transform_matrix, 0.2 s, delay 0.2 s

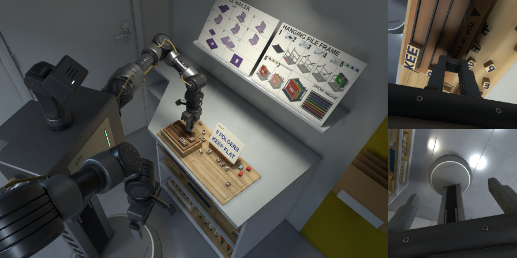R 370 -111 434, 0 0 -100, 0 -100 0, 110. L 270 558 114, -4 -11 -99, 38 92 -11, 21. Camera 598 -426 1223, -20 65 -73, 94 33 3
right matrix: 1.000 0.000 -0.001 0.370 0.000 -1.000 0.000 -0.111 -0.001 0.000 -1.000 0.434; gripper: 0.110
left matrix: -0.923 0.383 -0.042 0.270 0.386 0.917 -0.105 0.558 -0.002 -0.113 -0.994 0.114; gripper: 0.021

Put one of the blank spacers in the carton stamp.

right matrix: 1.000 0.001 -0.001 0.371 0.001 -1.000 0.000 -0.110 -0.001 0.000 -1.000 0.434
left matrix: -0.845 0.531 -0.068 0.279 0.535 0.837 -0.112 0.525 -0.002 -0.131 -0.991 0.112; gripper: 0.016
